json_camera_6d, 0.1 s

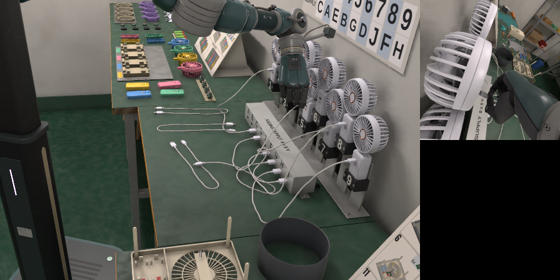R 244 -91 1140, 11 83 55, -5 56 -83, 0, tips 16 38 107, 19 51 108, 7 45 63, -10 43 56, -22 42 51. Base. Camera 1470, 4 -86 -51
{"arm": {"position": [0.244, -0.091, 1.140], "rotation": [0.993, -0.062, -0.097, -0.046, 0.558, -0.828], "gripper": 0.000, "thumb": [0.016, 0.038, 0.107], "index": [0.019, 0.051, 0.108], "middle": [0.007, 0.045, 0.063], "ring": [-0.010, 0.043, 0.056], "little": [-0.022, 0.042, 0.051]}, "base": [0.000, 0.000, 0.000]}

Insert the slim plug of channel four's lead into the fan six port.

{"arm": {"position": [0.255, -0.092, 1.143], "rotation": [0.993, -0.064, -0.097, -0.045, 0.559, -0.828], "gripper": 0.000, "thumb": [0.018, 0.045, 0.104], "index": [0.020, 0.044, 0.104], "middle": [0.007, 0.045, 0.063], "ring": [-0.010, 0.043, 0.056], "little": [-0.022, 0.042, 0.051]}, "base": [0.000, 0.000, 0.000]}
